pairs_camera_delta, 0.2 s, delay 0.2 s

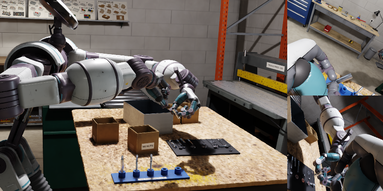R 94 23 1483, 55 71 45, 11 -59 80, 7, tips 24 39 133, 26 77 135, 8 54 93. L 138 86 1580, -62 66 -43, -70 -22 68, 0, tips 24 -45 133, 27 -70 135, 8 -56 79. Base. Camera 615, 4 -98 -21

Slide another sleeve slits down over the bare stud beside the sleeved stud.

R: position x=-1 y=+0 z=-1 rotation rx=+0.4 ry=+0.1 rz=-0.3 grip=-1 thumb thumb_x=+0 thumb_y=+0 thumb_z=+0 index index_x=+0 index_y=+0 index_z=+0 middle middle_x=+0 middle_y=+0 middle_z=+0 | L: position x=-29 y=-2 z=-54 rotation rx=-8.6 ry=+8.6 rz=+9.8 thumb thumb_x=+0 thumb_y=-2 thumb_z=-1 index index_x=+1 index_y=+4 index_z=-2 middle middle_x=+0 middle_y=+0 middle_z=+1 | base forward=+0 left=+0 turn_left=+0.0
